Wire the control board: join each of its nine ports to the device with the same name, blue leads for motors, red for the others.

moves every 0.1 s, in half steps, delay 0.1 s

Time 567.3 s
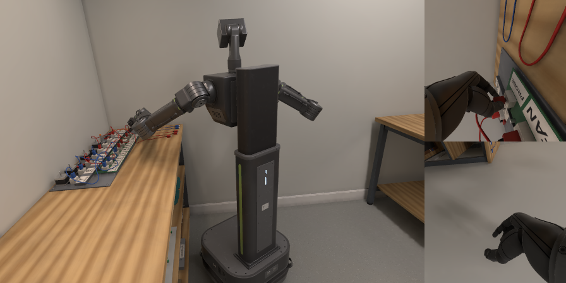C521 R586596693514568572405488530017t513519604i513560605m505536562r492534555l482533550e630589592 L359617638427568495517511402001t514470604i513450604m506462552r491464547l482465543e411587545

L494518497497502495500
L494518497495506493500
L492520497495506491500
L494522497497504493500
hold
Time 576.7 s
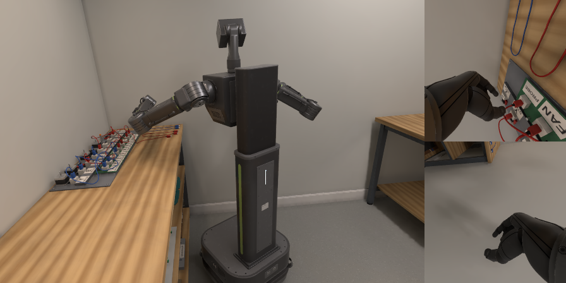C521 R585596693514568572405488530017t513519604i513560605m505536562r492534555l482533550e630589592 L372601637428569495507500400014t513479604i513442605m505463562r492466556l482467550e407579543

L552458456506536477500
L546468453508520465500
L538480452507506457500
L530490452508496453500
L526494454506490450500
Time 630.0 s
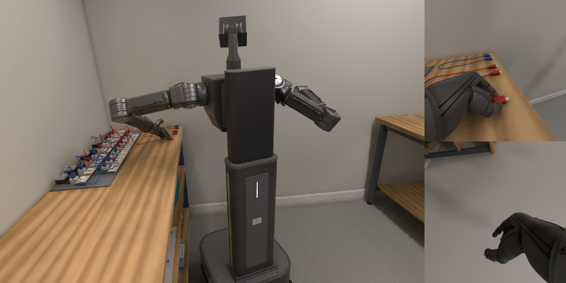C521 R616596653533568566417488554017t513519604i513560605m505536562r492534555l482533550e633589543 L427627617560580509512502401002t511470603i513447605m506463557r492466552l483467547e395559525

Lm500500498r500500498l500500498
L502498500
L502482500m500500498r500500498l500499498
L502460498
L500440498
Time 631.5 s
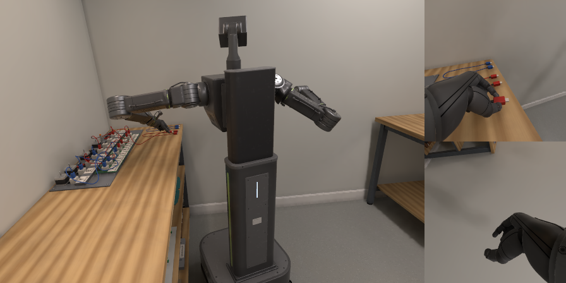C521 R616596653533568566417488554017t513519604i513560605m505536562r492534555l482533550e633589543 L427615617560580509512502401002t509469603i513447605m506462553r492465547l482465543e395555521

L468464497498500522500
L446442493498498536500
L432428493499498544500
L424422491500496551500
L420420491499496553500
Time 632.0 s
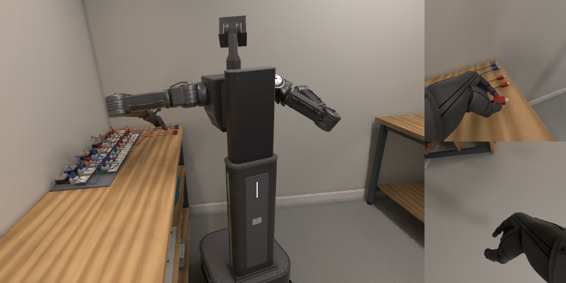C521 R616596653533568566417488554017t513519604i513560605m505536562r492534555l482533550e633589543 L418607617544589509512504401002t509469603i513447605m506462553r492465547l482465543e395551517

L418418490499496553500
L420418491497496552500
L420422491497498552500
L418428490497498552500
L415440490497498552500
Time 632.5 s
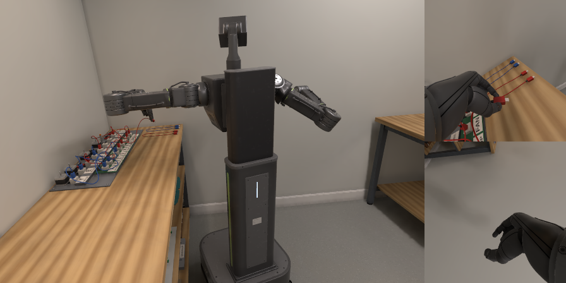C521 R616596652533568566417488554017t513519604i513560605m505536562r492534555l482533550e633589543 L403593615513599509513507401002t509469603i513447605m506462553r492465547l482465543e396549514

L410450491497496552500
L404468490497496554500
L396486489499496555500t502491497i501508498r499499500
L391506488499498555500
L383522486499498553500
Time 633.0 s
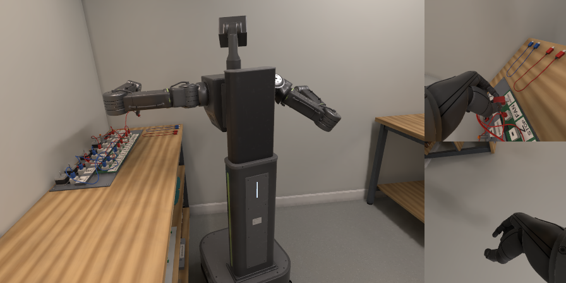C521 R616596652533568566417488554017t513519604i513560605m505536562r492534555l482533550e633589543 L383584614477597507512510401002t509469603i513447605m506462553r492465547l482465543e396548513

L377540486497498552500
L373552485497496552500
L369562484497498554500
L369568484499498555500
L375576485497498552500
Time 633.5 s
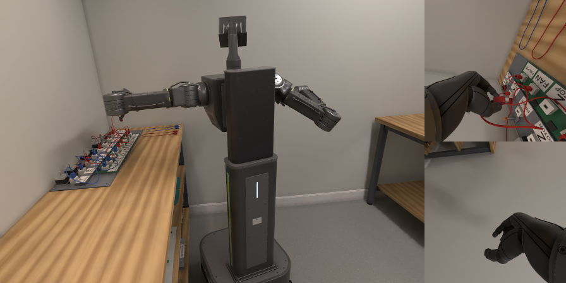C521 R616596652533568566417488554017t513519604i513560605m505536562r492534555l482533550e633589543 L357591611445583505510512401002t510469603i513447606m506462553r491464547l482465543e396549513

L388584489498498546500
L417590496498500534500
L453594504e494526548
L479580515500500510500
L493556527
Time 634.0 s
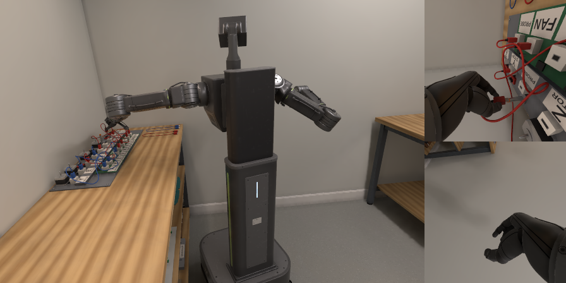C521 R615596652533568566417488554017t513519604i513560605m505536562r492534555l482533550e633589543 L336606610423564503507514401002t510469603i513447606m506462553r491464547l482465543e395554520

L498532534500500502500
L500516536
L501506531t504492498i502512496
hold
L501498508
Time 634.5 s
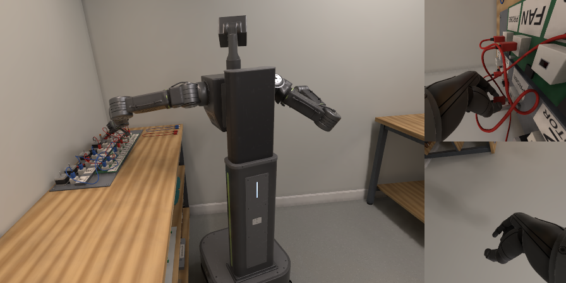C521 R615596653533568566417488554017t513519604i513560605m505536562r492534555l482533550e632588543 L335614616422563503507514401002t511469604i513448605m506462553r491464547l482465543e395558529

hold
hold
hold
hold
L500502500489504492500
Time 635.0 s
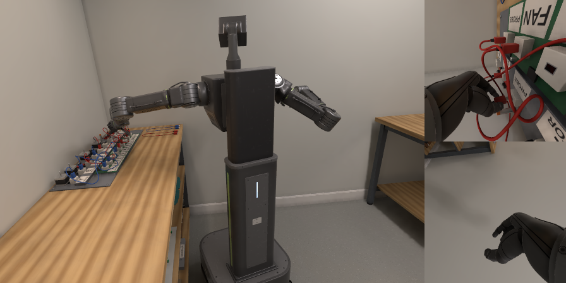C521 R615596653533568566417488554017t513519604i513560605m505536562r492534555l482533550e632588543 L335614617422563503507514401002t512470604i513448605m506462553r491464547l482465543e395558530

L500504502480508487500
L500502502480508487500
hold
hold
hold
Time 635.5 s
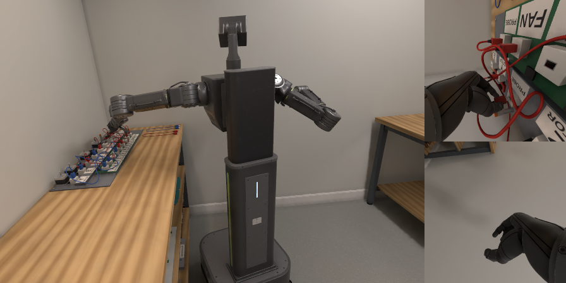C521 R615596653533568566417488554017t513519604i513560605m505536562r492534555l482533550e632588543 L334615618426568500504504400003t512470604i513448605m506462553r491464547l482465543e395556532

L500500498
hold
hold
hold
hold
hold
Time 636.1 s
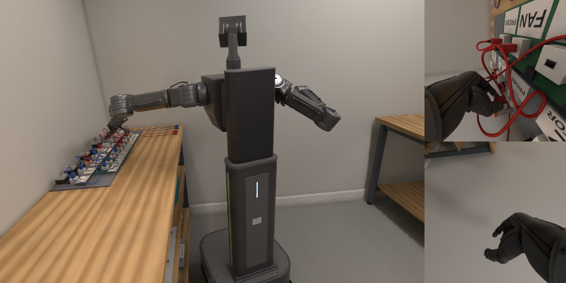C521 R615596653533568566417488554017t513519604i513560605m505536562r492534555l482533550e632588543 L334615618427568500504504400003t512470604i513448605m506462553r491464547l482465543e395556532

hold
hold
L502498498501500504500
L502498498501498506500
hold
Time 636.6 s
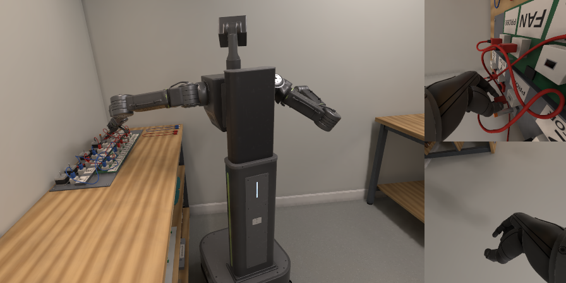C521 R615596653533568566417488554017t513519604i513560605m505536562r492534555l482533550e632588543 L334615618426567500504504400003t513470604i513448605m506462553r491464547l482465543e395556532

L502500498
L500500498502500502500
L500502498
L500502498502506500500
L501502496500512500500
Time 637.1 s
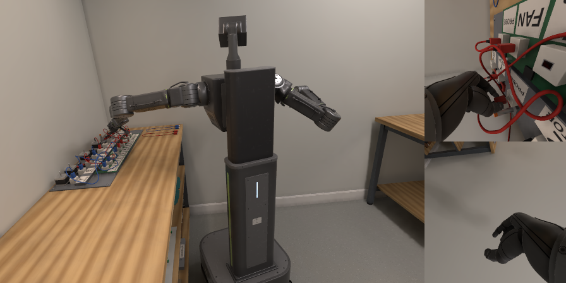C521 R615596653533568566417488554017t513519604i513560605m505536562r492534555l482533550e632588543 L334616618425566500504505400003t513470604i513448605m506462553r491464547l482465543e395557532

L502502498500506500500
L502500498500496500500
L502502500500484500500
L502502502500482500500
L500502500500490500500
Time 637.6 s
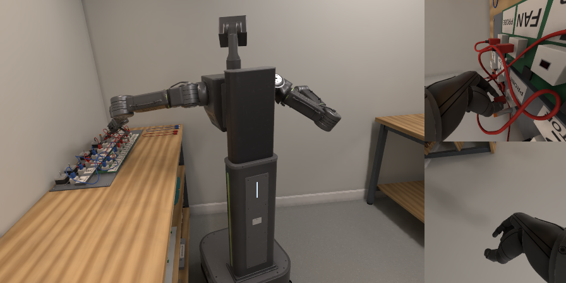C521 R616596652533568566417488554017t513519604i513560605m505536562r492534555l482533550e632588543 L335616618425566498507505400002t512470604i513448605m506462553r491464547l482465543e395557532

L500502498500502500500
hold
hold
hold
hold
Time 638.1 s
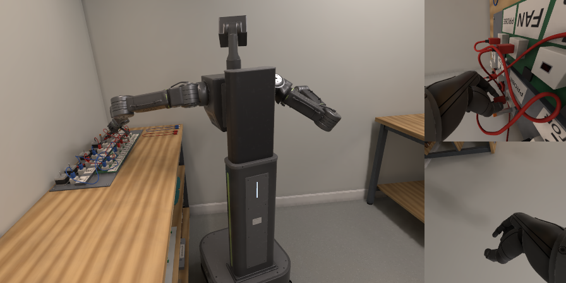C521 R616596652533568566417488554017t513519604i513560605m505536562r492534555l482533550e632588543 L335616617425566499506505400002t512470604i513448605m506462553r491464547l482465543e395557532

L500500498500508500500
L501498496500514500500
L499500496500506500500
L500500498500492500500
L500502500500482500500
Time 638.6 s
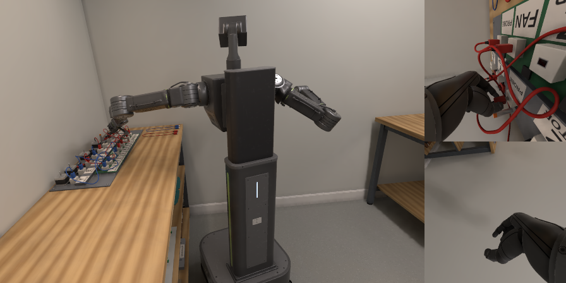C521 R616596652533568566417488554017t513519604i513560605m505536562r492534555l482533550e632588543 L335616617425566502502505400002t512470604i513448605m506462553r491464547l482465543e395557531

L502502500500484500500
L500502500500496500500
L500502498500506500500
hold
hold
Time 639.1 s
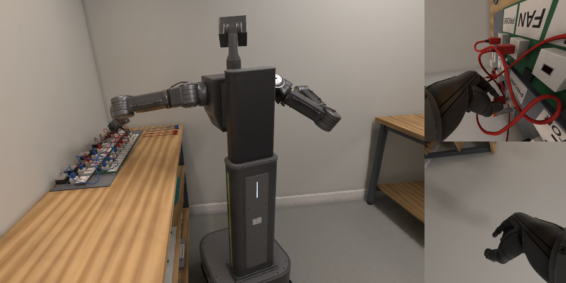C521 R616596653533568566417488554017t513519604i513560605m505536562r492534555l482533550e632588543 L335616617425566498507505400002t512470604i513448605m506462553r491464547l482465543e395557532

hold
hold
hold
L498498498500502500500
hold
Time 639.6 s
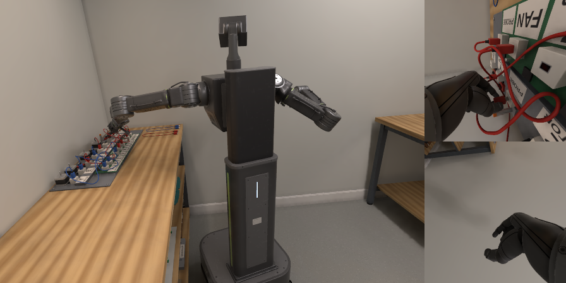C521 R616596652533568566417488554017t513519604i513560605m505536562r492534555l482533550e632588543 L335616617425566499505505400002t512470604i513448605m506462553r491464547l482465543e395557532

L498496498
hold
hold
L500498498500504500500
L500500498500508500500
L500502498500510500500
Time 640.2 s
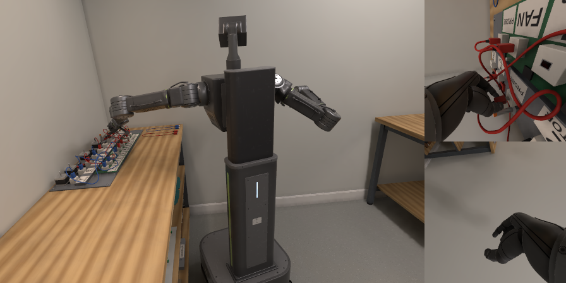C521 R616596653533568566417488554017t513519604i513560605m505536562r492534555l482533550e632588543 L334616617425566500504505400003t513470604i513448605m506462553r491464547l482465543e395557531

L500502498500510500500
L500502498500502500500
L500504500500492500500
L500504500500484500500
L502504502500484500500
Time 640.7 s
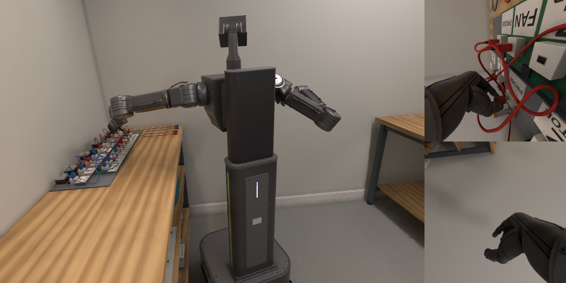C521 R616596652533568566417488554017t513519604i513560605m505536562r492534555l482533550e632588543 L334616617425566502502505400002t512470604i513448605m506462553r491464547l482465543e395557532

L502504500500494500500
L502504498500504500500
L500504498
hold
hold
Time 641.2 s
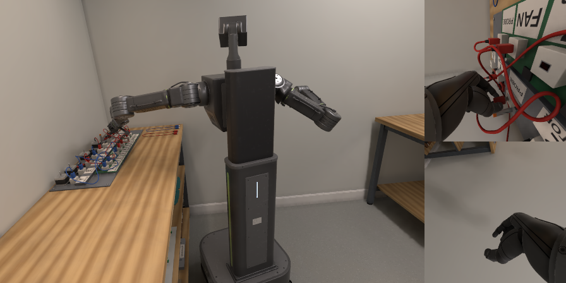C521 R616596652533568566417488554017t513519604i513560605m505536562r492534555l482533550e632588543 L335616617425566500504505400002t511470604i513448605m506462553r491464547l482465543e395557532

hold
L500500498
L500498498
L500496498
L500496498500498500500
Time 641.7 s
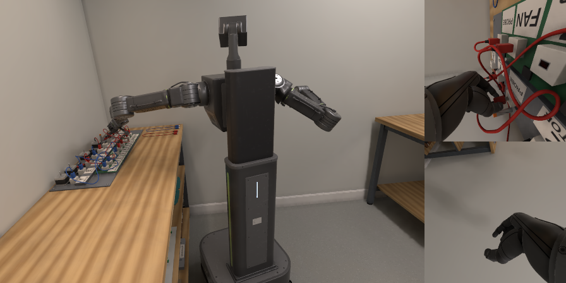C521 R616596652533568566417488554017t513519604i513560605m505536562r492534555l482533550e632588543 L334616617425566501504505400002t512470604i513448605m506462553r491464547l482465543e395557532

hold
hold
L502498498500502500500
L502500498500506500500
L503502496500508500500
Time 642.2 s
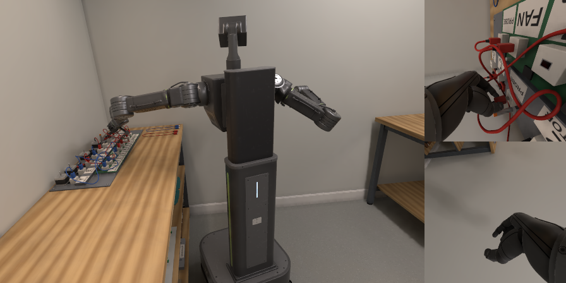C521 R615596653533568566417488554017t513519604i513560605m505536562r492534555l482533550e632588543 L334616617425566500504505400003t513470604i513448605m506462553r491464547l482465543e395557531

L501502496500510500500
L501502496500502500500
L500502498500492500500
L500502500500486500500
L502504502500486500500
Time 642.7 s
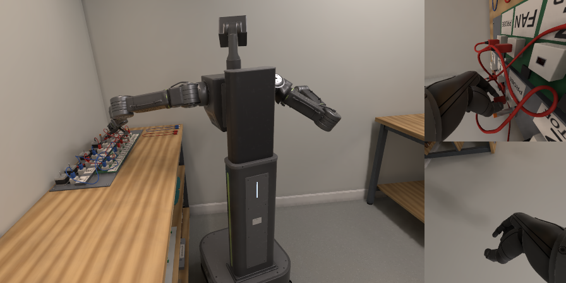C521 R616596652533568566417488554017t513519604i513560605m505536562r492534555l482533550e632588543 L335616617425566502501505400002t512470604i513448605m506462553r491464547l482465543e395557531

L500502500500494500500
L500502500500502500500
hold
L500502498
hold
